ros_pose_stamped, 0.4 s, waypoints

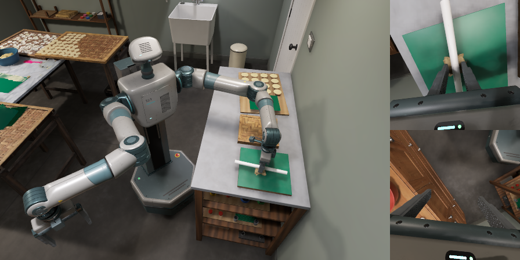R 495 -637 1049, 0 0 -100, 0 100 0, 128. L 708 270 914, 0 0 -100, -56 83 0, 35. Base. Camera 1063 -441 1971, -55 41 -72, 61 79 -1
right_pose: {position: {x: 0.4954, y: -0.6367, z: 1.0491}, orientation: {x: 0.000, y: -1.000, z: 0.000, w: 0.002}}
right_gripper: {position: 0.1280}
left_pose: {position: {x: 0.7081, y: 0.2704, z: 0.9141}, orientation: {x: -0.290, y: 0.957, z: 0.001, w: 0.001}}
left_gripper: {position: 0.0354}
base: {forward: 0.0000, left: 0.0000, turn_left: 0.000}

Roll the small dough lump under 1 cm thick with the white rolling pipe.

right_pose: {position: {x: 0.4956, y: -0.6365, z: 1.0492}, orientation: {x: 0.000, y: -1.000, z: 0.000, w: 0.001}}
left_pose: {position: {x: 0.7077, y: 0.2708, z: 0.9115}, orientation: {x: -0.290, y: 0.957, z: 0.002, w: 0.000}}
left_gripper: {position: 0.0357}
base: {forward: -0.0003, left: 0.0001, turn_left: 0.000}
